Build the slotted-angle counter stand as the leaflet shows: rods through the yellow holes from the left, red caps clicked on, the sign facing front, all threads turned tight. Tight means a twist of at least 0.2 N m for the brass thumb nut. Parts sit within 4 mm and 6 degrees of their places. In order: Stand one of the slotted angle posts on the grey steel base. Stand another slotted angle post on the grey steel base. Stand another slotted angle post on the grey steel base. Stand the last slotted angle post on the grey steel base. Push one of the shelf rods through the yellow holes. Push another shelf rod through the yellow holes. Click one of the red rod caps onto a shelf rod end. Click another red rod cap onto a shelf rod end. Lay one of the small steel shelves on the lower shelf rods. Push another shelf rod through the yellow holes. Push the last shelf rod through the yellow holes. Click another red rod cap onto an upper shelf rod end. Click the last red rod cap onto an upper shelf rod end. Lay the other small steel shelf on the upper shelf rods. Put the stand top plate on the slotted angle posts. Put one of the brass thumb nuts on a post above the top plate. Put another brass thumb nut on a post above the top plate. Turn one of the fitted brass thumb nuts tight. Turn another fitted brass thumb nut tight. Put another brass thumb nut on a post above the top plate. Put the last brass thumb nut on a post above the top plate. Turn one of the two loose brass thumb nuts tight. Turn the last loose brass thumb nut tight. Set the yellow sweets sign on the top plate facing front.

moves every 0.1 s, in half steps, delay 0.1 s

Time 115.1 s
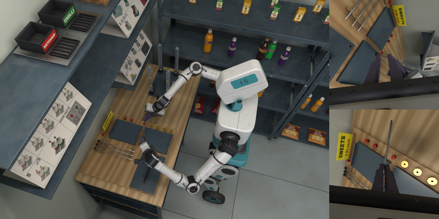C557 R468909501450586504586550494005e558830547 L466890449476560577457423547022e537894377

B500500454
R500500498 B500500460
B500500467
R500500498 L502500498 B500500475
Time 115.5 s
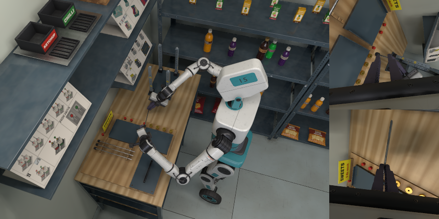C557 R475909521451586511585550482005e569830554 L465890471486559579464422552022e526894388

B500500482
B500500489
R498500498 L498498496
hold
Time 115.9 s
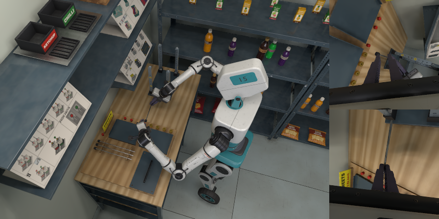C557 R477909528451586513584550478005e573830556 L466890478490559580467422554022e524894391

L500500498
hold
hold
hold
R474500519500502500500 L499502506501510512500
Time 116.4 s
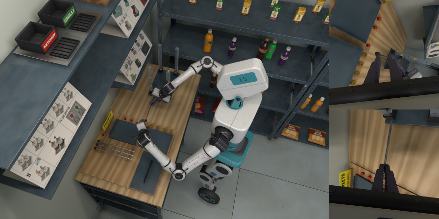C557 R477909528452586513584550478005e572830556 L466890477490559580467422554022e524894391

R447500536500504500500 L497506512502522522500
R438502543500506500500 L497508514503526526500
R444502540500506502500 L497506514505526526500
R466500524 L499506512505526526500
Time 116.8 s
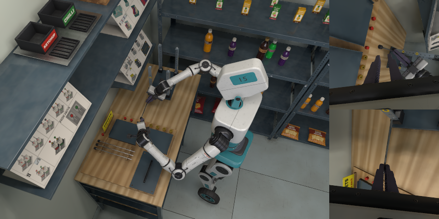C557 R467909536453587514583549475005e568838549 L465891480494556582489418556022e524894393

L499506512503524528500
L497506510503524528500
L497506510505524528500
L497506508505522528500
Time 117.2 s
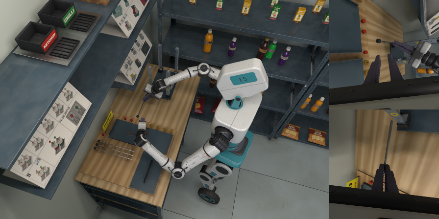C557 R464909537452586515583550475005e568839548 L465892482498553585517417553022e523895395

L497508508505522528500
L497506506505522528500
L496508504507522527514
L496508504507522529500
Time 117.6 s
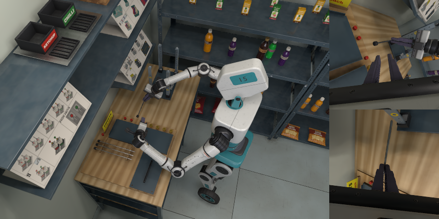C557 R464909538452586515583550475005e568839548 L464894484502549587543421544022e523895396

L496506504507520529500e501508512
L496506504507518529500
R500498500 L496506504507518531500
L494506503507518531500
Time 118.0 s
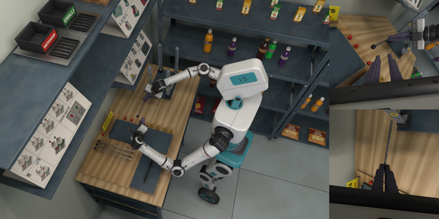C557 R464909538452586515583550475005e568839548 L463896485505545589566431531022e523896398

L496506502509518529500
L496506502509518529500
L494508505509518531500
L494506505510516533500
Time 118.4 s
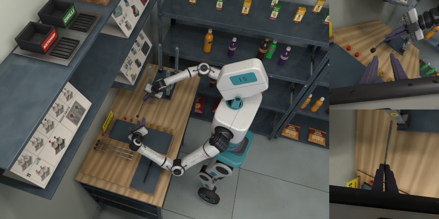C557 R464909538452586515583550475005e568839548 L462897486508540591584448516036e523897400

L496506504509516531500
L496506502509516531500
L494506503509514531500
L494506505510514533500
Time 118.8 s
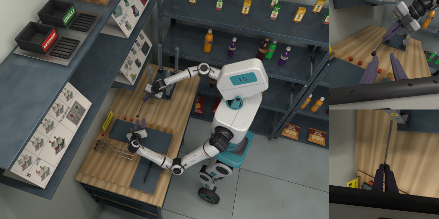C557 R464909538452586515583550475005e568839548 L461898487510535593595469501036e523897402

L496506504510514533500
L496508504509512531500e504506516
L494508503512512533500
L494508503512512533500
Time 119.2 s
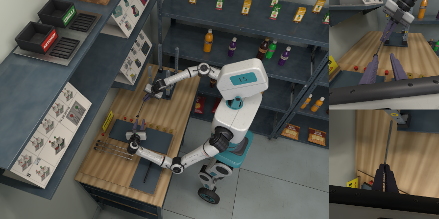C557 R464909537452586515583550475005e568839548 L460900488511531595599494490036e523898405

L496506504510510533500
L496506504510510533500
L494506503512510533500
L494506503512508533500
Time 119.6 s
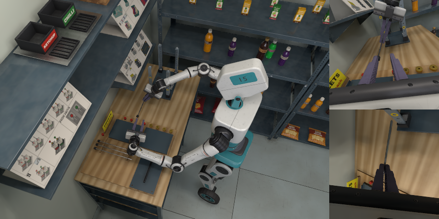C557 R464909538452586515583550475005e568839548 L459901488512525596596521482036e523898406

L494506505510508533500
L494506505510508535500
L494506505512506535500
L494506503512506533500
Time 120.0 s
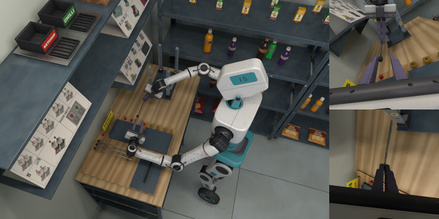C557 R464909538452586515583550475005e568839548 L458903489512520597586547480036e523899408

L494506503510506533500
L494506505510504535500
L494506505510504535500
L494506503510504535500
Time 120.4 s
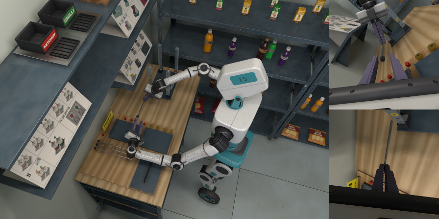C557 R464909538452586515583550475005e568839548 L457904490511515598569570481036e523899410

L494506503510504535500
L494506503510502535500
L494506503510502535500
L494508505510502535500
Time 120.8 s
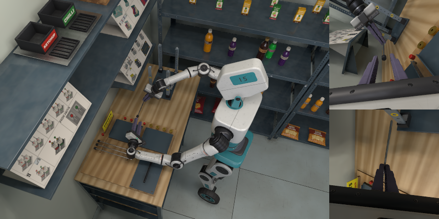C557 R464909538452586515583550475005e568839548 L455905491510510599547587486036e522899412

L494506505510502533500
L496504502509500525500
L498502500506500515500
L498502500501500508500
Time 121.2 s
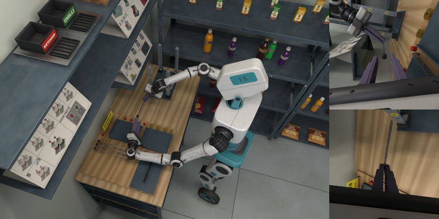C557 R464909538452586515583550475005e568839548 L454907491509505599527596492036e522899413

hold
L500500500
hold
L500500502
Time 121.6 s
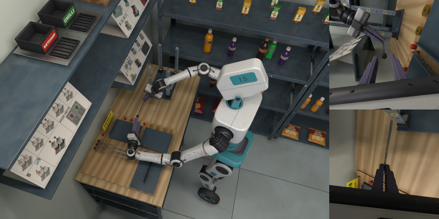C557 R464909538452586515583550475005e568839548 L454907491509505599524597492036e522898413

R506498503 L501500512e501504514
R513498509 L505500526
R511498513 L505500532
R505498514 L505502530
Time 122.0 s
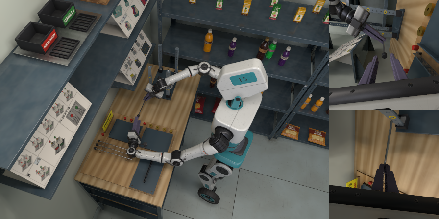C557 R466909539452586515582550475005e569838551 L455907496510505599524597492036e522899416

R503498512 L505502530
R503500512 L505502530
L503500530
L503500528
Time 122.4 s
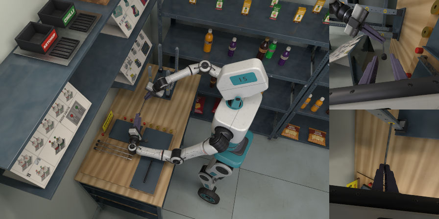C557 R466909542452586515583550475005e570837553 L456907503509506599524597492036e523900420

R500500500 L504500516
hold
hold
L500500500502500498464
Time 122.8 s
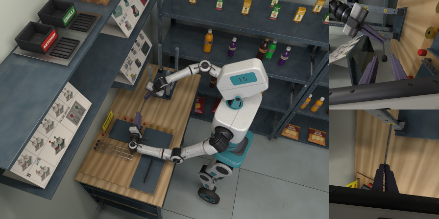C557 R466909541452586515583550475005e570837553 L456907505509505599524597492036e523900421

hold
L500500500500500500500
hold
hold
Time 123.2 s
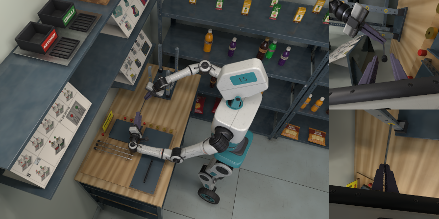C557 R466909542452586515583550475005e570837553 L456907505509505599525597493036e523900421

hold
hold
hold
hold
hold
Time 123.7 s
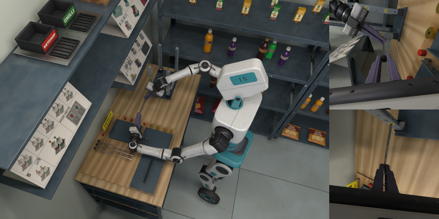C557 R466909542452586515583550475005e570837553 L456907505509505599525597493017e523900421

hold
hold
R500500500500500500517
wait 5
R510482497 L503500512
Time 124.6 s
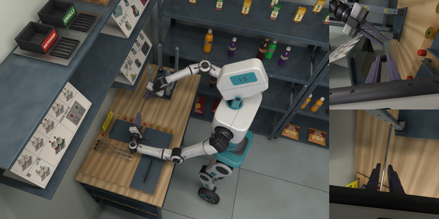C557 R466909541452586515583550475022e570837553 L456907505509505599525597493017e523900421

R527450493 L509500529
R533426490 L517498546
R527416493 L520498554
R517414494 L518500560
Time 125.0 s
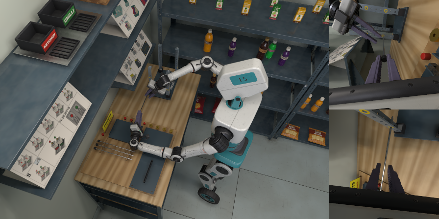C557 R472897540452586515582551475022e574827557 L459907512509505599525597493017e525901425

R510414495 L522500572
R504434498 L525498580
R502470500 L525498584e513500549
L525500584e511496551
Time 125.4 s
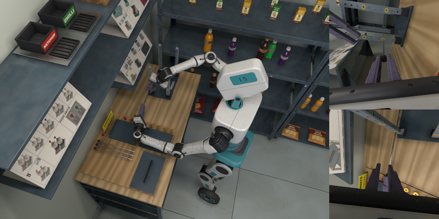C557 R474881539452586515583550475022e576821557 L464907529509505599525597492017e527901434

L525500584e511490549
L525500582
L525498582
L525500582
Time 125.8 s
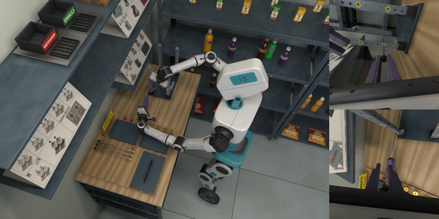C557 R474881539452586515583550475022e576821557 L470907548510505599525597493017e529898445

L525500582
L519500562
L509500529
hold
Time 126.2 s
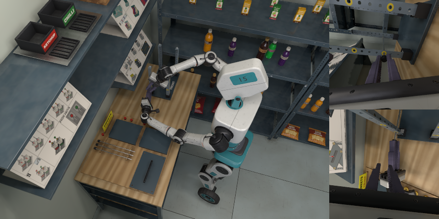C557 R474881540452586515583550475022e576821557 L475907563510505599525597493017e529893453

hold
hold
hold
L500498504
L501498508
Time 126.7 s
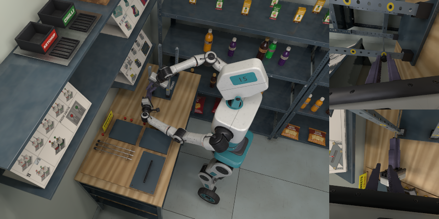C557 R474881539452586515583550475022e576821557 L474907563509505599525597492017e529893453

L501498512
L503498512
L503498512
L503498512
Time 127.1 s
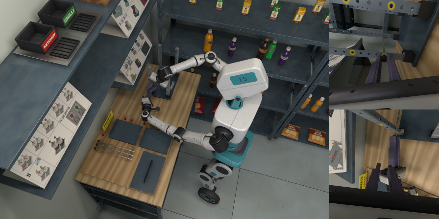C557 R474881539452586515583550475022e576821557 L475907565509505599525597492017e529891455

L503498508
hold
hold
L503500506
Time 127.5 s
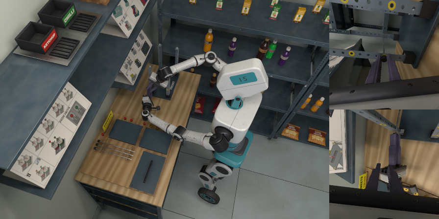C557 R474881539452586515583550475022e576821557 L475907567509505599525597492017e528891455

L505500512502500500517
L503498510
hold
hold
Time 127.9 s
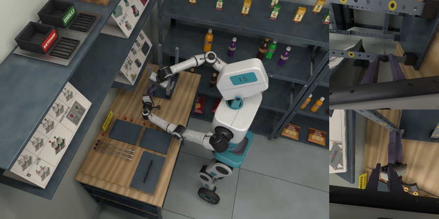C557 R474881539452586515583550475022e576821557 L476906568510505599525597493034e528889457

L499502494
L497498474
L501492452
L516478442
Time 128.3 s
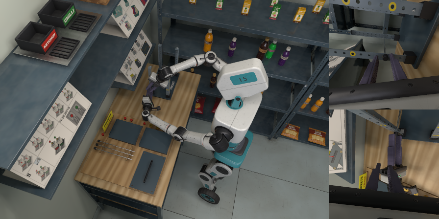C557 R474881539452586515583550475022e576821557 L476906563509505599525597493034e530895452

L534462442e539566450
L549446447
L551442454
L535464472
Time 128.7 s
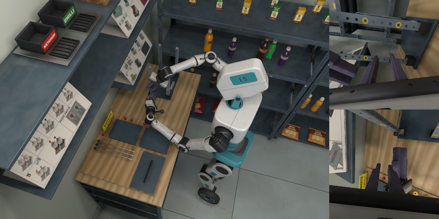C557 R474881539452586515583550475022e576821557 L485895551509505599525597493034e538908440

hold
R500500500
L500498502
hold
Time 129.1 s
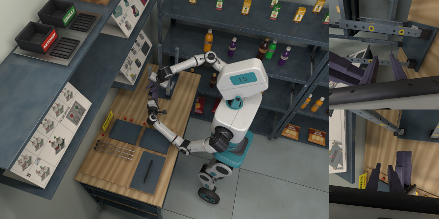C557 R474881539452586515583550475022e576821557 L487894550509505599525597493034e539909439

B500500505
B500500514
B500500524
R498500496 L498500496 B500500533
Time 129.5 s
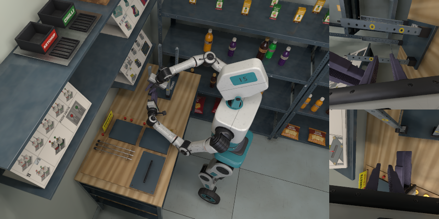C557 R471881533451586513584550478022e572821555 L483894544505505600525597494034e540909436

B500500542
B500500550
R500500498 B500500557
L500500498 B500500563
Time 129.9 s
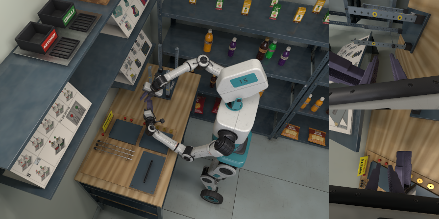C557 R462881509450586506586550491022e559821546 L472894522490505599526597498034e545909424

B500500568
B500500572
R500500498 B500500576
B500500578
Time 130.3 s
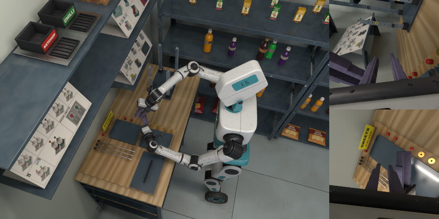C557 R455881473450587494586550510022e542821530 L463894487468505595526597504034e555909408

B500500578
B500500577
R500500500500498500500 B500500576
B500500573
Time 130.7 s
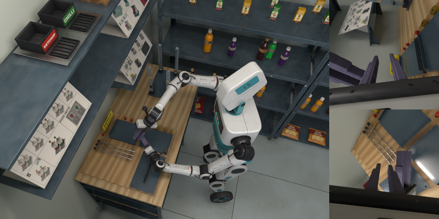C557 R458881432453587483581550531022e528821509 L462894449447505584524597510034e571909394

B500500569
R500498502 B500500563
B500500557
B500500550
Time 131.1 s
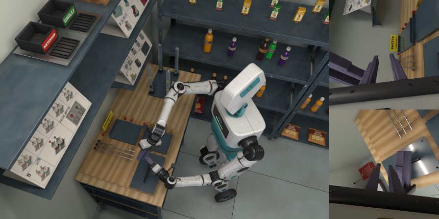C557 R467881401458587474573550547022e521821489 L468894417431505572522597514034e586909385

B500500542
R498500502 L498500502 B500500533
B500500524
R498500502500502500500 B500500514
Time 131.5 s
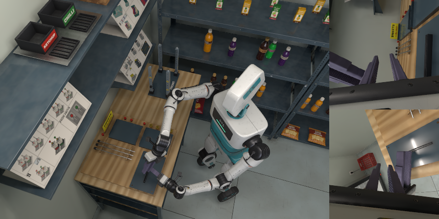C557 R475881385461587469567550554022e519821479 L474894401423505564520597517034e594909382

R498500502 L498500502
hold
hold
hold
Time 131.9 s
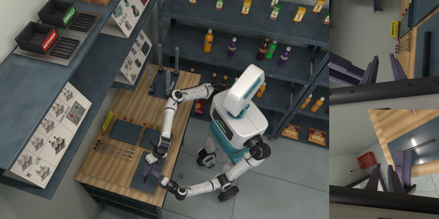C557 R475881384461587469568550554022e518821478 L474894400423505564520597517034e595909382

hold
R474498537506494503500
R449498572511488505500
R439510585513486505500
R442524582513484505500
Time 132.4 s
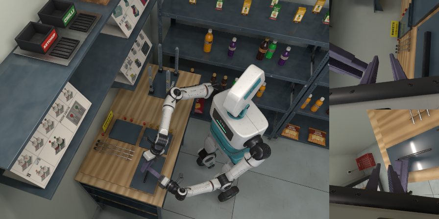C557 R468881394460587471563549561022e514821487 L474894400423505564520597517034e595909382

R444534580513486507500
R444538578513486507500
R446540578513486505500
R446542578513486505500
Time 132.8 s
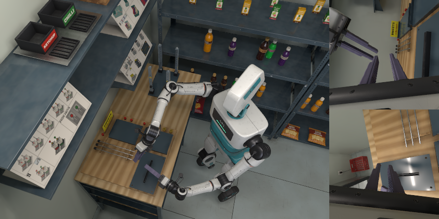C557 R456888412459588475553545572022e510825500 L474894400423505564520597517034e595909382

R446542576513486507500
R446542576513488507500
R446542576513488505500
R447546574513488505500e495518533
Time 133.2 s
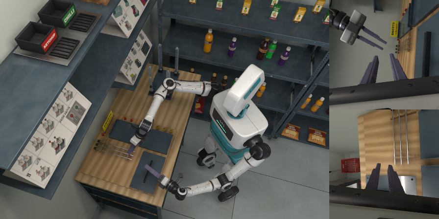C557 R444898429458588479543539581022e507830510 L474894400423505564520597517034e595909382

R447550574513488505500
R449554570511488505500
R453564565511488505500
R460566557509490505500
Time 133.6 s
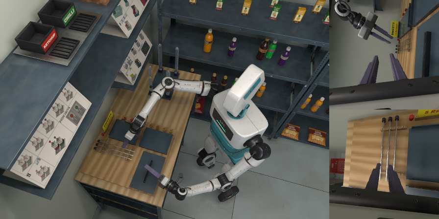C557 R432910445457589483533533588022e506837515 L474894400423505564520597517034e595909382

R477540533504494504500
R493510511502498502500
R500498500
hold
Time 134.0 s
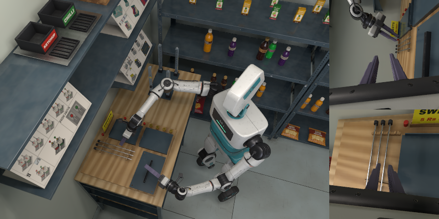C557 R428917451456588484529531591022e506840517 L474894400423505564520597517034e595909382

hold
hold
R490522497
R479544494
